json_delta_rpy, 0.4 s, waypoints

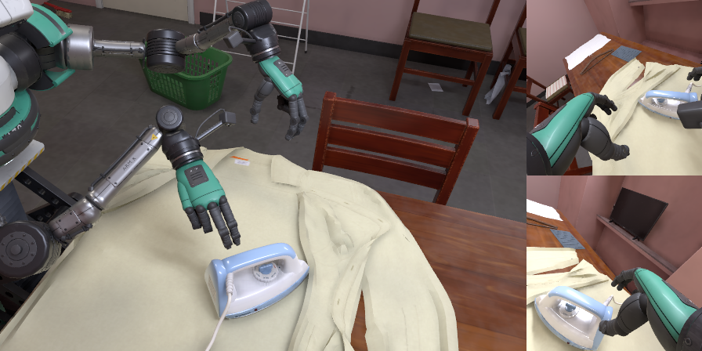R 635 -73 191, 33 -9 -94, 57 -77 27, 69, tips 15 5 125, 24 89 126, 6 89 125, -10 40 66, -21 39 59. L 663 150 286, -12 -19 -97, -97 21 8, 69, tips 15 -5 125, 24 -89 126, 6 -89 125, -10 -40 66, -21 -39 60. Camera 833 -632 840, -17 74 -65, 96 27 5

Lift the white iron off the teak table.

{"right": {"position": {"x": 6.8, "y": -3.2, "z": -16.5}, "rotation": {"roll": 0.1, "pitch": 0.0, "yaw": 0.0}, "grip": 0.65, "thumb": {"thumb_x": 0.0, "thumb_y": 3.0, "thumb_z": 0.0}, "index": {"index_x": 0.0, "index_y": -4.0, "index_z": 0.0}, "middle": {"middle_x": 0.0, "middle_y": -5.0, "middle_z": 0.0}, "ring": {"ring_x": -0.1, "ring_y": -0.1, "ring_z": 0.3}, "little": {"little_x": 0.5, "little_y": 0.0, "little_z": 0.0}}, "left": {"position": {"x": 0.5, "y": -0.6, "z": 0.3}, "rotation": {"roll": -0.1, "pitch": -0.1, "yaw": 0.1}, "thumb": {"thumb_x": 0.1, "thumb_y": 0.1, "thumb_z": 0.0}, "index": {"index_x": 0.1, "index_y": -0.2, "index_z": 0.0}, "middle": {"middle_x": 0.7, "middle_y": -0.4, "middle_z": 0.0}, "ring": {"ring_x": -0.1, "ring_y": -0.1, "ring_z": 0.5}, "little": {"little_x": 0.3, "little_y": 0.2, "little_z": 0.5}}}
